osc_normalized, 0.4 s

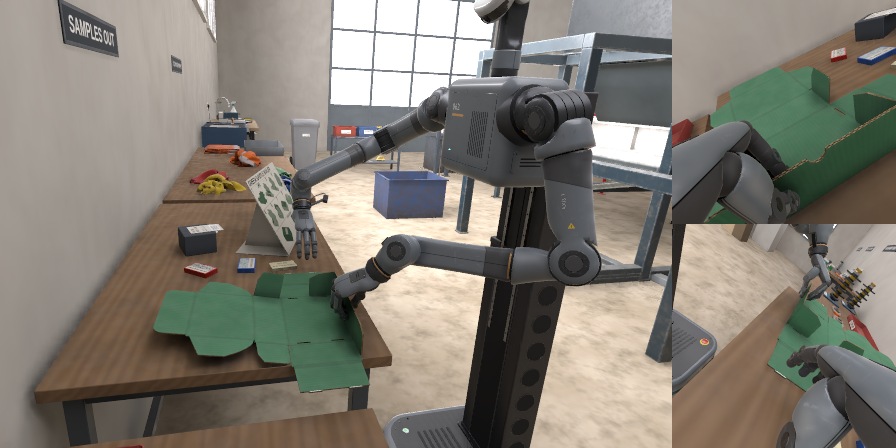R 461 -354 50, -1 1 -100, 7 100 1, 96, tips 17 -26 116, 30 119 116, 6 120 117, -19 120 113. L 439 61 49, 1 -27 -96, -100 9 -3, 0, tips 17 -33 122, 24 -47 124, 6 -47 122, -13 -46 120. Base. Camera 697 970 563, -23 -93 -30, -97 23 4

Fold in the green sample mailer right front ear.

[0.000, -0.022, -0.023, 0.024, -0.018, 0.010, -1.00, 0.000, 0.000, 0.000, 0.000, 0.000, 0.000, 0.000, 0.000, 0.000, 0.000, 0.000, 0.000, 0.001, -0.001, -0.002, 0.000, 0.000, 0.000, 1.00, 0.000, 0.000, 0.000, 0.000, 0.000, 0.000, 0.000, 0.000, 0.000, 0.000, 0.000, 0.000, 0.000, 0.000, 0.000]
